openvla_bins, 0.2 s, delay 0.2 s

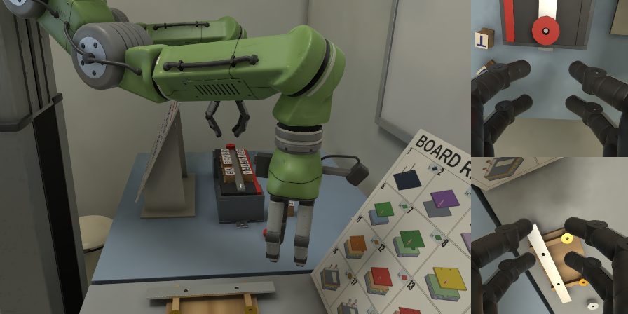R 77 127 562, -2 94 35, -24 34 -91, 28, tips 18 -22 147, 18 21 147, -18 22 147, -18 -22 147. L -24 -74 1095, -2 94 35, -99 3 -14, 33, tips 19 24 146, 18 -25 147, -18 -24 146, -18 24 147. Base. Camera 434, 2 -93 -36

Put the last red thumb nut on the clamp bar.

128 128 128 128 128 128 56 128 128 128 128 128 128 128 128 128 128 128 128 128 128 128 128 128 128 67 128 128 128 128 128 128 128 128 128 128 128 128 128 128 128
